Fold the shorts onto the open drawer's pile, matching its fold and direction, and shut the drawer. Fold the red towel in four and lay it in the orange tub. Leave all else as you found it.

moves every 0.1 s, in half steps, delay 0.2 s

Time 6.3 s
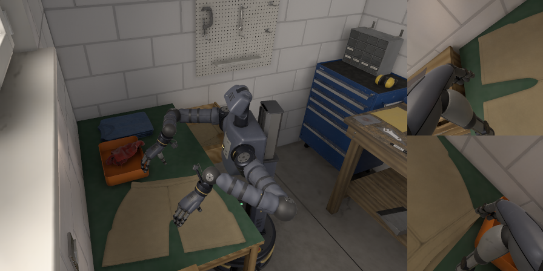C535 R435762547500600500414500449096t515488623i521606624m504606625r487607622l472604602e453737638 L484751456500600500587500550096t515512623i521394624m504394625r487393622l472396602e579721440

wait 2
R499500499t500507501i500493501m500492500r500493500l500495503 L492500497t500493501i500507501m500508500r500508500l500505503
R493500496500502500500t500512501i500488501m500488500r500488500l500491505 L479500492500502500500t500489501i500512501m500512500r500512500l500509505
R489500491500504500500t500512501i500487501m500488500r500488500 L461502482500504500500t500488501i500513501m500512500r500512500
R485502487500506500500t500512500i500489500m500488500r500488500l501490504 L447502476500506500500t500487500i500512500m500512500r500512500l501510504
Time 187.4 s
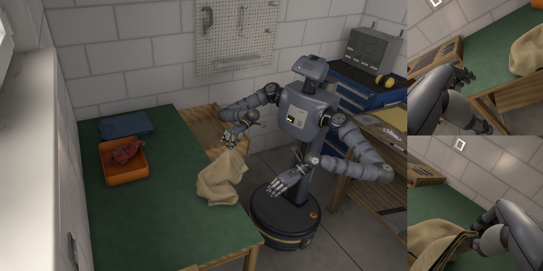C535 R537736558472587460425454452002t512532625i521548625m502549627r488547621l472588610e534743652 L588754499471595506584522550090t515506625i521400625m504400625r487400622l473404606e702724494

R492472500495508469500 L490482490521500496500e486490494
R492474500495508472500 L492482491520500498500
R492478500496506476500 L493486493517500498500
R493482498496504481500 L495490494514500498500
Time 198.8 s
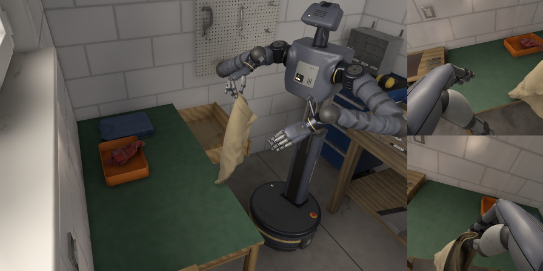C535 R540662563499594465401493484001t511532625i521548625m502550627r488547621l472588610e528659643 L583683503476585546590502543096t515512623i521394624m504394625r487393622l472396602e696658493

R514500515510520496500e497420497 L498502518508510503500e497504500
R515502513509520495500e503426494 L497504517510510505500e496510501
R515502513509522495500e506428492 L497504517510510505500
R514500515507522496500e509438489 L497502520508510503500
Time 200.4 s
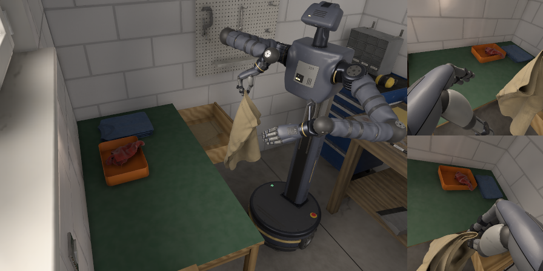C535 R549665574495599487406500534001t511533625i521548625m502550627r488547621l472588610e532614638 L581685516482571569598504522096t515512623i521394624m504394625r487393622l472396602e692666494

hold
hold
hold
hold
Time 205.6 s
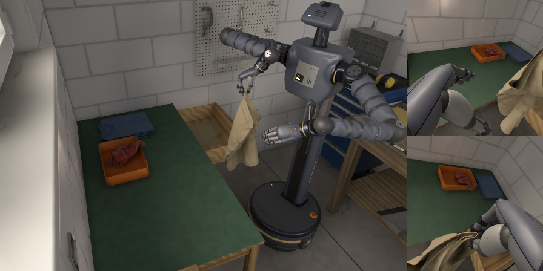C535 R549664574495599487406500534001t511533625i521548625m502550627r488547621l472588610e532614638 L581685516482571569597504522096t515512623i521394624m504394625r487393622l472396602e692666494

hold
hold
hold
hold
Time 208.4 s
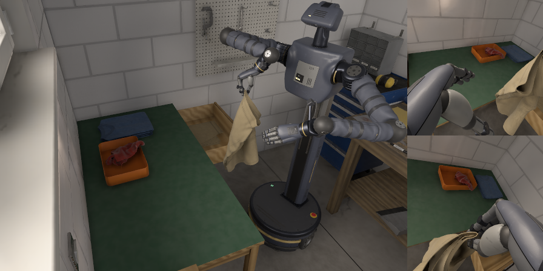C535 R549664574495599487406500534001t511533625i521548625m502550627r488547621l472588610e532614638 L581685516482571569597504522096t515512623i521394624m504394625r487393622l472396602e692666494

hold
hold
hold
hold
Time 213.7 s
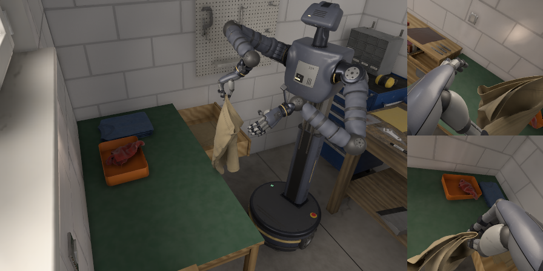C535 R525664561495599487406500534001t511533625i521548625m502550627r488547621l472588610e536605637 L557684542419548535540500592096t515536606i521370607m504370609r487369604l469375584e669695509

hold
hold
L500500500501500501500
hold
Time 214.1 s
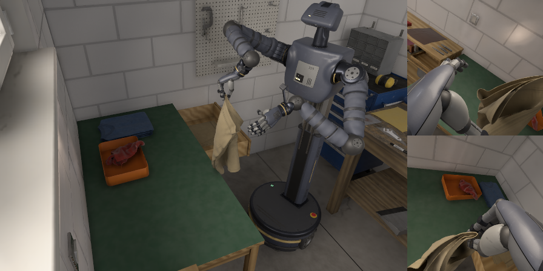C535 R525664561495599487406500534001t511533625i521548625m502550627r488547621l472588610e536605638 L557684543419547534538500592096t515536606i521370607m504370609r487369604l469375584e667696511

hold
hold
hold
hold
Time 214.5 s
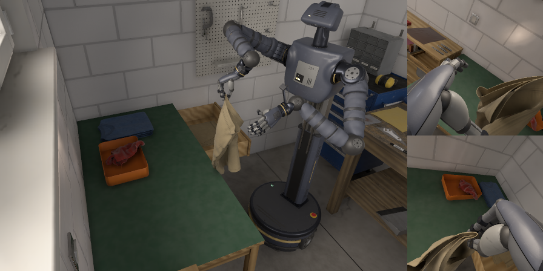C535 R525664561495599487406500534001t511533625i521548625m502550627r488547621l472588610e536605638 L557684542418547534538500592096t515536606i521370607m504370609r487369604l469375584e667696511

hold
hold
hold
hold
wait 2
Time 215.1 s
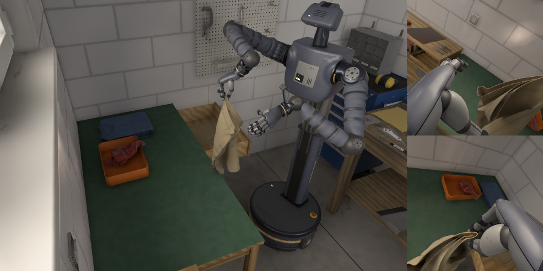C535 R525664561495599487406500534001t511533625i521548625m502550627r488547621l472588610e536605638 L557684542418547534538500592096t515536606i521370607m504370609r487369604l469375584e667696511

hold
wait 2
L493500501
L483504502
L470508503
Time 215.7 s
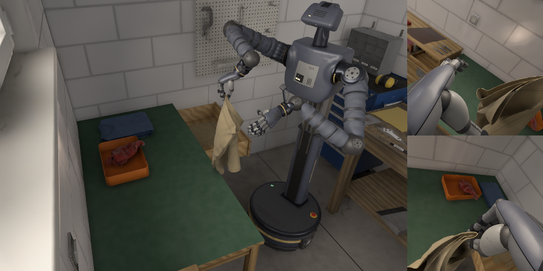C535 R525664561495599487406500534001t511533625i521548625m502550627r488547621l472588610e536605638 L557684542418547534538500592096t515536606i521370607m504370609r487369604l469375584e667696511

L463512507
L459514509
L460514510
L463514513
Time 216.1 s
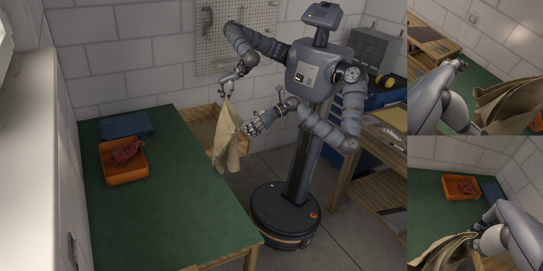C535 R525664561495599487406500534001t511533625i521548625m502550627r488547621l472588610e536605638 L551686543418547534538500592096t515536606i521370607m504370609r487369604l469375584e663697513

L466516516e470502515
L466516516
L467516517
L474514516
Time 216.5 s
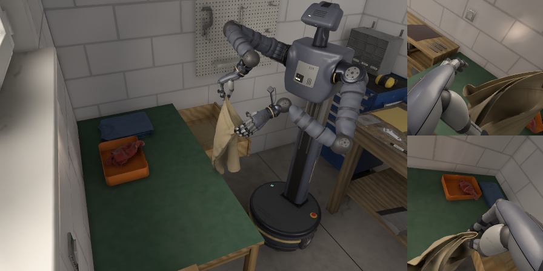C535 R525664561495599487406500534001t511533625i521548625m502550627r488547621l472588610e536605637 L543689546418547534538500592096t515536606i521370607m504370609r487369604l469375584e656699516

L481510512
L493506507
hold
hold
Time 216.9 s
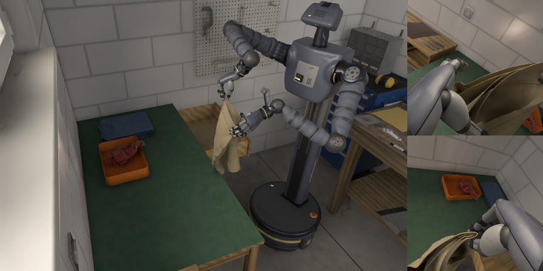C535 R525664561495599487406500534001t511533625i521548625m502550627r488547621l472588610e536605637 L537692549418547534538500592096t515536606i521370607m504370609r487369604l469375584e651700520

hold
Lt500498503i500504503m500503503r500503502l501503503
Lt500496505i500506505m500506505r500505504l502505505
Li500506505r500505504l502505506
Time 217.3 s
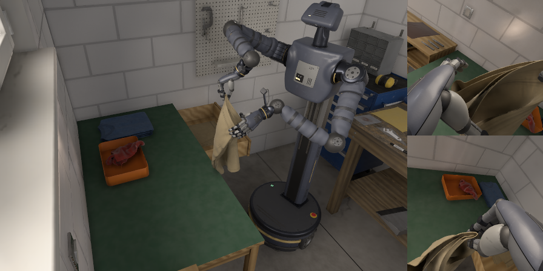C535 R525664561495599487406500534001t511533625i521548625m502550627r488547621l472588610e536605637 L537692549418547534538500592096t515536606i521370607m504370609r487369604l469375584e651700520

Lt500497503i500505504m500506504r500504504l501505505
Lt500497502i500505504m500506504r500504504l500505505
Lt500497502i500505504m500505504r500504504
Lt500497503i500505504m500505504r500505504l500505504
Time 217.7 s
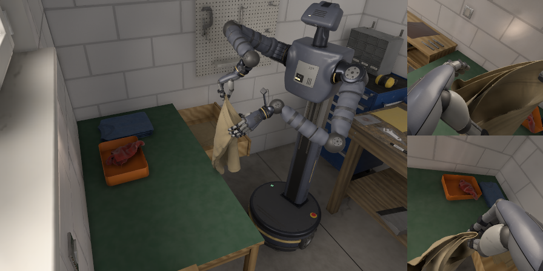C535 R525664561495599487406500534001t511533625i521548625m502550627r488547621l472588610e536605638 L537692549418547534538500592096t515532611i521376612m504376614r488374609l472382591e651700520

Lt500497503i500505504m500505504r500506504l500505504
Lt500497502i500506504m500505504r500506504l500505504
Lt500496502i500507504m500505504r500506504l500505503
Lt500496502i500507504m500506503r500505503l501504503
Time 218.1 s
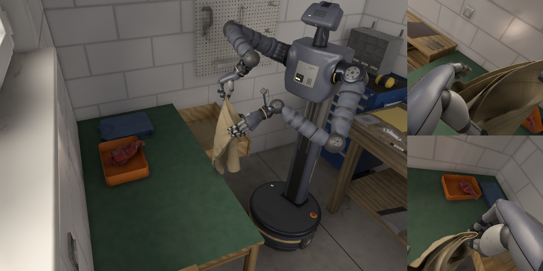C535 R525664561495599487406500534001t511533625i521548625m502550627r488547621l472588610e536605638 L537692549418547534538500592096t515528614i521382617m504382619r488380614l472389597e651700520

Lt500495503i500506503m500507503r500505503l501506504
Lt500495503i500505503m500507503r500505503l500504503
Lt500495503i500505503r500505503l500504503
Lt500496502i500505502m500505501r500505503l500503502
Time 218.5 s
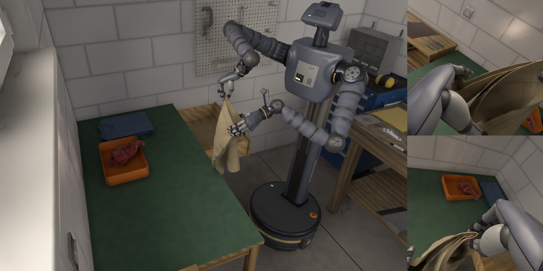C535 R525664561495599487406500534001t511533625i521548625m502550627r488547621l472588610e536605638 L537692549418547534538500592096t515523617i521390622m504389623r488387618l472394601e651700520

Lt500494503i500505502m500505500r500505502l500503502
Lt500495503m500505500r500505501l500501500
Lt500495503i500505501m500506501r500505500l500503502
Lt500495502i500505500m500506500r500504500l500501501
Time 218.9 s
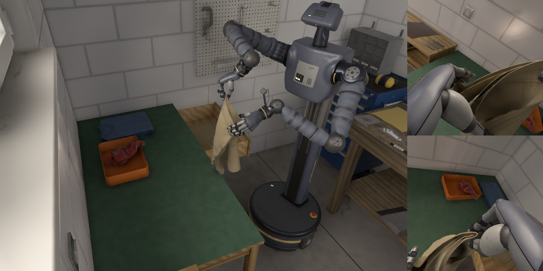C535 R525664561495599487406500534001t511533625i521548625m502550627r488547621l472588610e536605638 L537692549418547534538500592096t515517620i521396625m504396625r488393622l472399604e651700520

Lt500494502i500504500m500505500r500504500l500497499
Li500503500m500504500r500505500l500499499
Lt500493501i500504500m500505500l500504502
Lt500494501i500504500m500505500r500504500
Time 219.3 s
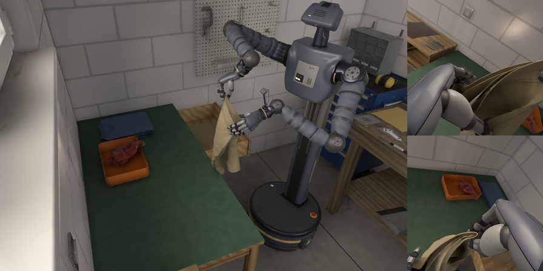C535 R525664561495599487406500534001t511533625i521548625m502550627r488547621l472588610e536605638 L537692549418547534538500592093t515511623i521402625m504403625r488399622l472401605e651700520

Lt500495500i500504500m500505500r500505500l500505502
Lt500496500i500504500m500505500l500504502
Lt500497500i500504500m500505500r500505500
Lt500496500i500504500m500505500r500505500l500508501
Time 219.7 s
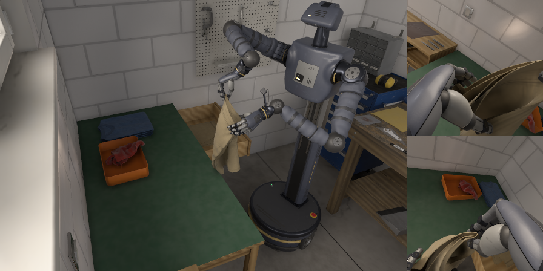C535 R525664561495599487406500534001t511533625i521548625m502550627r488547621l472588610e536605638 L537692549418547534538500592081t515504625i521407626m504409625r488404622l472405607e651700520

Lt500496500i500504500m500505500r500505500l500505501
Li500504500m500505500r500505500l500505500
Lt500497500i500504500m500505500r500505500l500505500
Lt500497500i500504500m500505500r500505500
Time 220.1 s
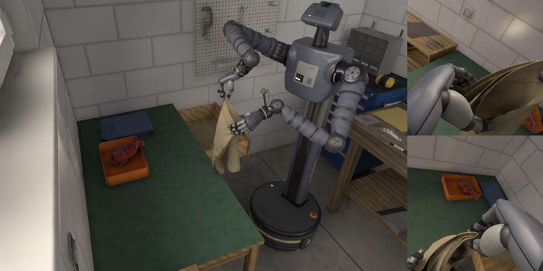C535 R525664561495599487406500534001t511533625i521548625m502550627r488547621l472588610e536605638 L537692549418547534538500592071t515499625i521412626m504415625r488410622l473414609e651700520

Lt500497500i500504500m500505500r500505500l500505500
Lt500496500i500504500m500505500r500505500l500505500
Lt500496500i500505500m500505500r500505500l500505500
Lt500496500i500505500m500505500r500505500l500505500
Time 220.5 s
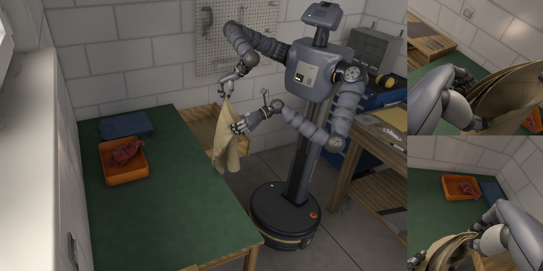C535 R525664561495599487406500534001t511533625i521548625m502550627r488547621l472588610e536605638 L537692549418547534538500592062t515495625i521417626m504421625r488416622l473419609e651700520

Lt500496500i500505500m500505500r499505500l500505500
Lt500496500i500505500m500505500r499505500l500505500
Lt500495500i500505500m500505500r500505500l500505500
Lt500495500i501506500m500505500r500505500l500505500
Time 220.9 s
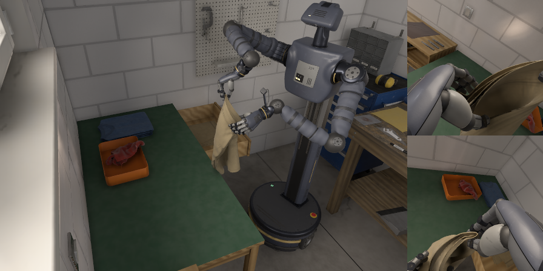C535 R525664561495599487406500534001t511533625i521548625m502550627r488547621l472588610e536605638 L537692549418547534538500592051t515491625i521422626m504427625r488422622l472425609e651700520

Lt500494500i501506500m500505500r500505500l500505500
Lt500494500i500506500m500505500r500505500l500505500
Lt500494500i500506500m500505500r500505500l500505500
Lt500494500i500506500m500505500r500505500l500505500
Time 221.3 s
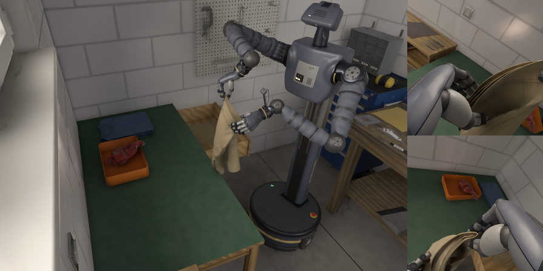C535 R525664561495599487406500534001t511533625i521548625m502550627r488547621l472588610e536605638 L537692549418547534538500592039t515485625i521429626m504433625r487428622l472431609e651700520

Lt500494500i500506500m500505500r500505500l500505500
Lt500493500i500506500m500505500r500505500l500505500
Lt500493500i500506500m500505500r500505500l500505500
Lt500493500i500506500m500505500r500506500l500505500
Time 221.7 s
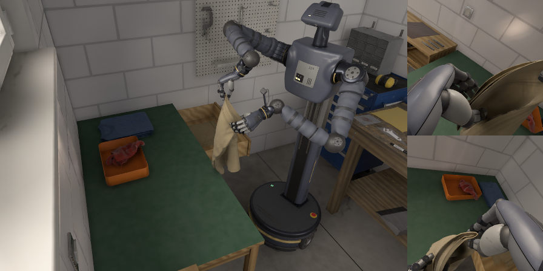C535 R525664561495599487406500534001t511533625i521548625m502550627r488547621l472588610e536605638 L537692549418547534538500592025t515478625i521436626m504439625r487435622l472437609e651700520

Lt500493500i500506500m500505500r500506500l500505500
Lt500493500i500507500m500505500r500506500l500505500
Lt500493500i500507500m500506500r500506500l500505500
Lt500493500i500507499m500506500r500506500l501506500
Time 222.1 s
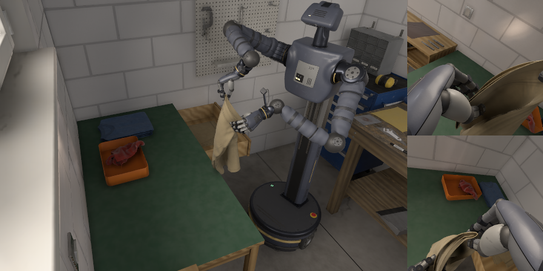C535 R525664561495599487406500534001t511533625i521548625m502550627r488547621l472588610e536605638 L537692549418547534538500592011t515470625i521443626m504445626r487441622l472444609e651700520

Lt500493499i500507498m500506499r500506500
Lt500491499r500506499
Lt501485496i499509497m500504498r500505499
Lt502473490i498515494m500508496
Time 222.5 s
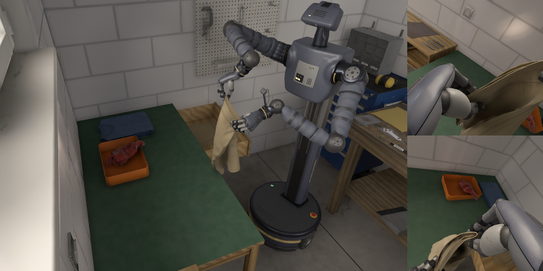C535 R525664561495599487406500534001t511533625i521548625m502550627r488547621l472588610e536605638 L537692549418547534538500592002t515466626i522449626m504450627r487448622l472450610e651700520

Lt504462482i496521490m501512494
hold
Li493518491
L500500503
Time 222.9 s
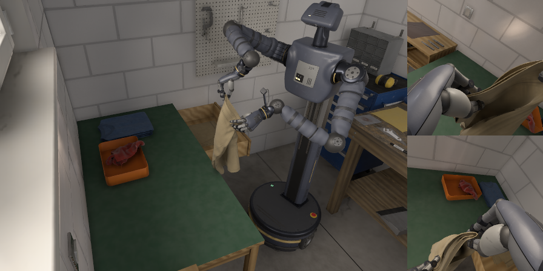C535 R525664561495599487406500534001t511533625i521548625m502550627r488547621l472588610e536605638 L537692549418547534538500592000t516464626i526451625m503451626r487453621l473451609e651700520

Li496520490
L501500501
Li497521490
hold
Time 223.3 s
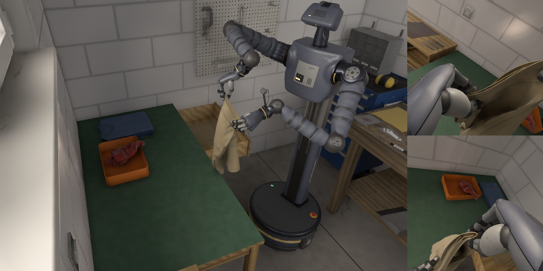C535 R525664561495599487406500534001t511533625i521548625m502550627r488547621l472588610e536605637 L537692549418547534538500592000t514463625i522449626m503451626r487453621l473451609e651700521

L501500501
hold
hold
hold
L501498501
hold
hold
L501500501
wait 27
R501498501499498501500 L501498501499500499500
R500498503499496501500 L501496504497500500500
R498496504499492501500 L503492506494502500500
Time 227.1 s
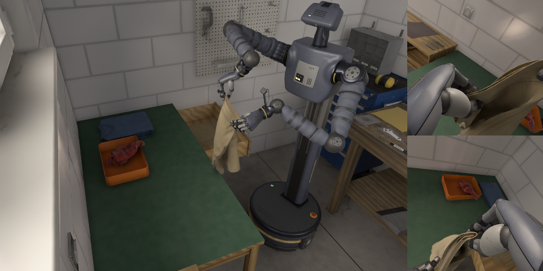C535 R525664561495599487406500534001t511533625i521548625m502550627r488547621l472588610e536605637 L537692550418547534538500592000t514463625i522449626m503451626r487453621l473451609e651700521

R498496507497488503500 L504490507494502500500
R497496511496484504500 L503486509492502500500
R497496514496482504500 L502484511490502498500
R497494514496480504500 L504482513489502500500
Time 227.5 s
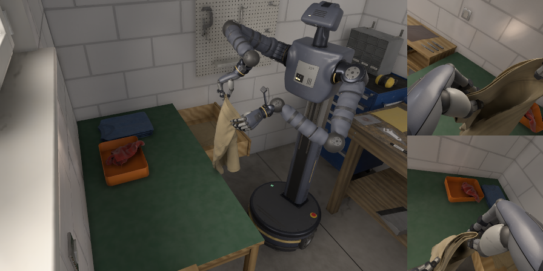C535 R524664562495599485404499528001t511533625i521548625m502550627r488547621l472588610e536605640 L537691550419548533539503592000t514463625i522449626m503451626r487453621l473451609e651700520

R497494514494478505500e495498541 L507480513489502500500
R495494515496476507500e496498545 L507478513487502498500e485486492
R495494515496474507500e493504548 L505478514486502500500e483484494
R495494515494474505500e493508548 L505478514486502500500
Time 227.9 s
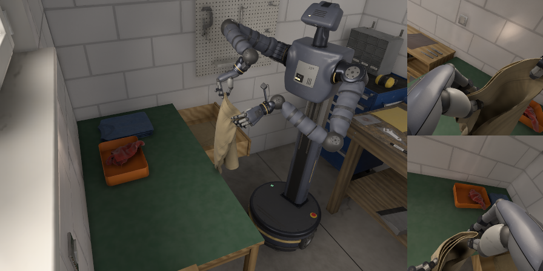C535 R523663565493598481401496514001t511533625i521548625m502550627r488547621l472588610e534605648 L538688553420551530540510591000t514463625i522449626m503451626r487453621l473451609e648698520

R495496515494474505500 L505478514486502500500
R494496517494474508500 L507478516487502498500
R494496517494474508500 L507478516486502500500
R494494517494474505500 L505478514486502500500
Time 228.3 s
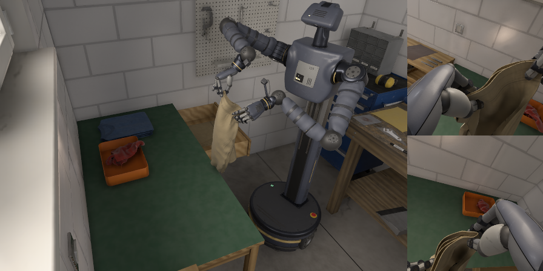C535 R522663568493597476400492495001t512533625i521548625m502550627r488547621l472588610e532607658 L539684555420555526542519589000t514463625i522449626m503451626r487453621l473451609e645695519

R495496515494474505500 L505478514484502498500
R495496515496474507500 L505478514486504497500
R494496517496474507500 L505478514487504498500
R492494515493474507500 L505478514486502500500
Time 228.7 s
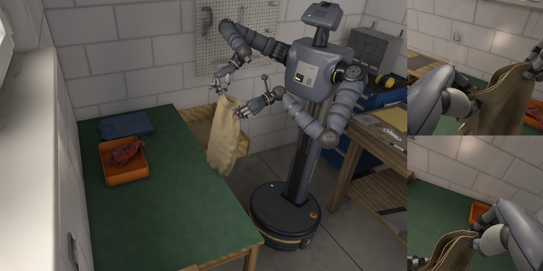C535 R521662571493595471404486477001t512533625i521548625m502550627r488547621l472588610e531611670 L540679558421558521543527586000t515463625i522449626m503451626r487453621l473451609e641693519

R495496515493474507500e506520553 L508478514486502500500e480482497
R495496515494474505500e508518550 L507478516486502500500e482480495
R494494517496474507500 L505478514486502500500
R494494517496474507500 L507478513487502498500
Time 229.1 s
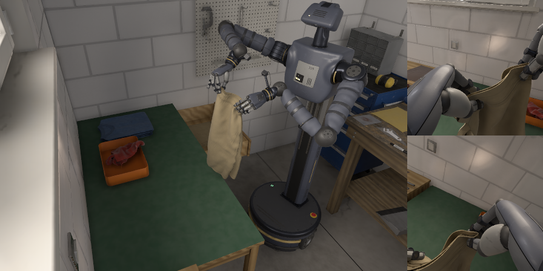C535 R519661574494594466411480460001t512533625i521548625m502550627r488547621l472588610e532616681 L541675561423561516545536582000t515463625i522449626m503451626r487453621l473451609e638690519

R495496515493474507500 L507478513487502498500
R494496514493474507500 L507478516486502500500
R492496515496474507500 L507478516486504500500
R492496515496474507500 L505478514486504500500
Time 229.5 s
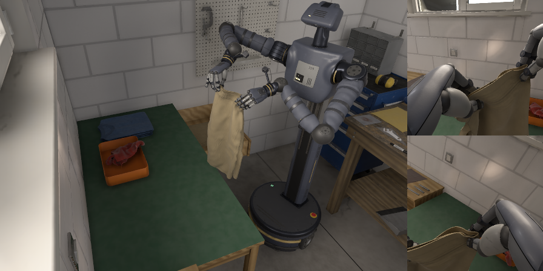C535 R518660577497592461421474444001t512533625i521548625m502550627r488547621l472588610e534621691 L542671564423563511547543577000t515463625i522449626m503451626r487453621l473451609e634686519

R495496515494474505500 L507478513486502500500
R494498517494474505500 L508478514486502500500
R492496515496474507500 L507478516487502498500
R492496515496474507500 L507478513487502498500e482474498
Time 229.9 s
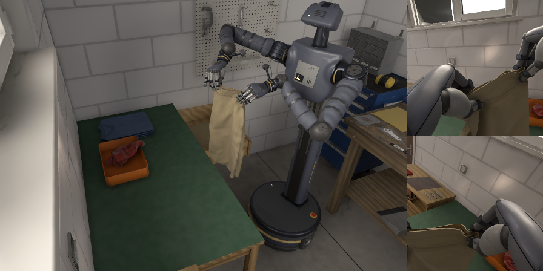C535 R517659580500590457435468431001t513533625i521548625m502550627r488547621l472588610e537625698 L543666567424564506548551571000t515463625i522449626m503451626r487453621l473451609e630683519

R491496514496476507500 L507480513487502498500
R493496513496478507500 L507480510489502500500
R493496513496480507500 L507482510489502500500
R494498511497484506500 L507484507492502500500
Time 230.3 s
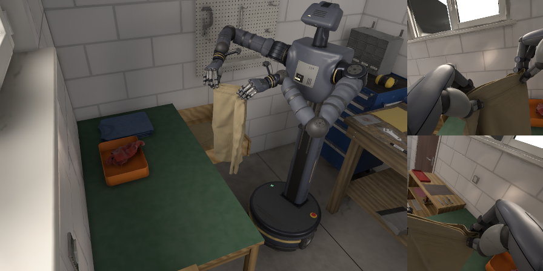C535 R516659583505589454450462422000t513533625i521548625m502549627r488547621l472588610e539628703 L544662570425566501550557565000t515463625i522449626m503451626r487453621l473451609e626678520

R494498508498486504500 L507486507493502501500
R494498505497490503500 L507488504496502501500
R494500505499494501500 L507492502497502500500
hold
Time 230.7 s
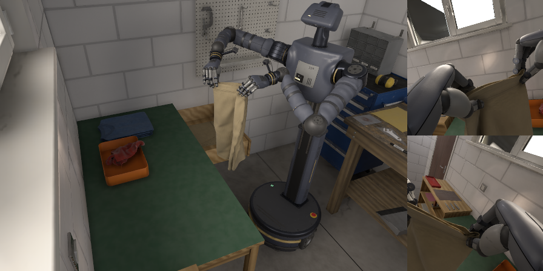C535 R515658584508588452462458417000t514533625i521548625m502548627r488547621l472588610e540631705 L545659572425566497551561561000t515463625i522449626m503451626r487453621l473451609e624676520

R497500503501500501500
hold
R496500501
hold
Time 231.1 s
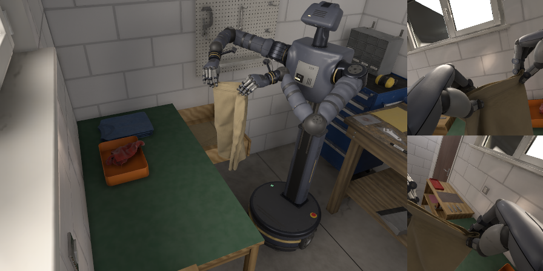C535 R515658585509587452464457417000t514533625i521548625m502548627r488547621l472588610e540632705 L545659572425567497552561559000t515463625i522449626m503451626r487453621l473451609e623675520

hold
hold
hold
hold
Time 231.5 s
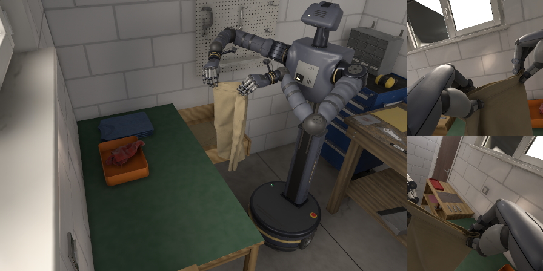C535 R515658585509587452465457417000t514533625i521548625m502548627r488547621l472588610e540632705 L545659572425567497552561559000t515463625i522449626m503451626r487453621l473451609e623675520

hold
hold
L506496497
hold
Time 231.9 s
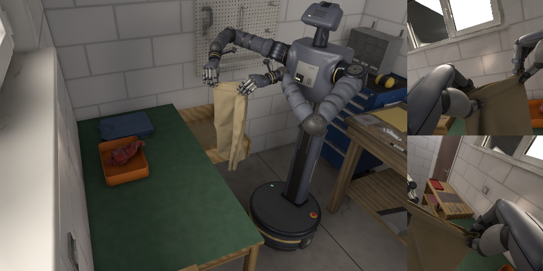C535 R515658585509587452464457417000t514533625i521548625m502548627r488547621l472588610e540632705 L545659572425567497552561559000t515463625i522449626m503451626r487453621l473451609e623675520

hold
hold
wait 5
B493500500
B479500500
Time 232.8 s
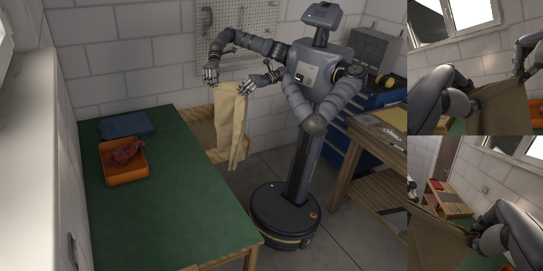C535 R515658585509587452464457417000t514533625i521548625m502548627r488547621l472588610e540632705 L545659572425567497552561559000t515463625i522449626m503451626r487453621l473451609e623675520

B463500500
B452500500
B450500499
B455500499
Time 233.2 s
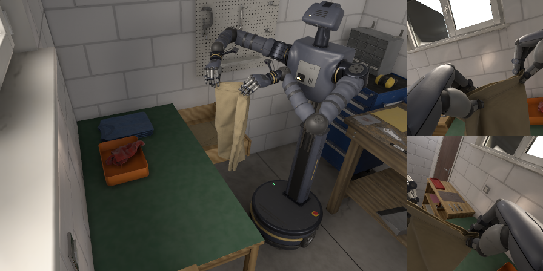C535 R519659588509587452464458417000t514533625i521548625m502548627r488547621l472588610e546632710 L549660575426567497552561560000t515463625i522449626m503451626r487453621l473451609e630675526

B469500499
B486500500
hold
B501500501
